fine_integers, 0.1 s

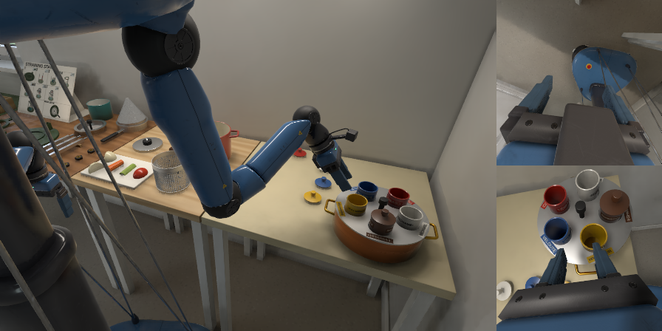R 313 -627 151, -16 -59 -79, -96 27 -1, 48. L 231 248 63, 0 0 -100, 0 -100 0, 94. Base. Camera -376 -369 627, 85 4 -53, 5 -100 1
31281,-62696,15111,15502,-20506,5347,4812,23111,24772,6266,-31389,20,38,9400,0,0,0

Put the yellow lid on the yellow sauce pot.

35342,-60142,12793,15688,-20702,5223,4813,23103,24773,6266,-31393,20,36,9400,-4,-16,-1
